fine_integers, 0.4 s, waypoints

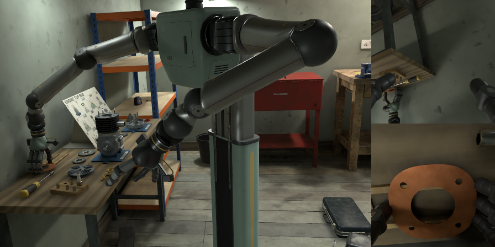R 560 -535 18, 1 0 -100, 66 75 1, 94, tips 0 -56 145, 23 53 147, 0 55 147, -23 53 146. L 472 233 203, 46 -54 -71, 88 38 28, 85, tips 0 52 145, 23 -103 129, 0 -51 147, -23 -102 129. Base. Camera 792 1063 596, -52 -81 -27, -84 55 -5
55977,-53467,1821,11006,29377,91,9350,0,-5618,14508,2303,5270,14658,0,5502,14671,-2303,5269,14647,47226,23333,20251,14106,19044,-2183,8471,0,5188,14516,2303,-10262,12903,0,-5054,14715,-2303,-10249,12906,0,0,0

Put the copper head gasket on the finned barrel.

56014,-53451,2724,11004,29374,103,7871,0,-4725,14596,2303,4897,14678,0,4988,14658,-2303,4879,14667,47233,23319,20254,14109,19049,-2180,8565,0,5286,14507,2303,-10269,12895,0,-5088,14713,-2303,-10183,12945,-10,13,4
